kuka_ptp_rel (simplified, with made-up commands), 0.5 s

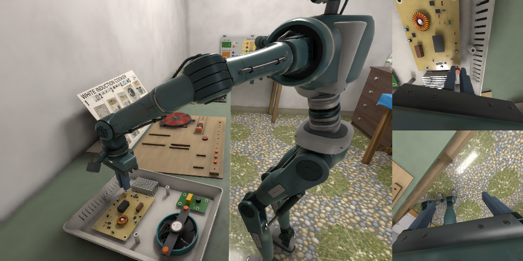R joints 113 66 -119 122 -86 79 -127, 378 -282 982, 0 0 -100, 0 -100 0, 110. L joints 75 81 -107 63 -77 60 -104, 358 642 827, 1 0 -100, 99 11 1, 11. Torso joints 425. Base. Camera -131 849 1275, 58 -66 -47, -75 -66 -1

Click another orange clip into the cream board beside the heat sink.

R: PTP_REL {A1 -0.02, A2 -0.10, A3 0.01, A4 -0.06, A5 0.03, A6 0.00, A7 0.03}
L: PTP_REL {A1 -1.28, A2 -0.93, A3 -0.24, A4 -1.30, A5 1.13, A6 -1.16, A7 -0.75}
L: GRIP(7.2)
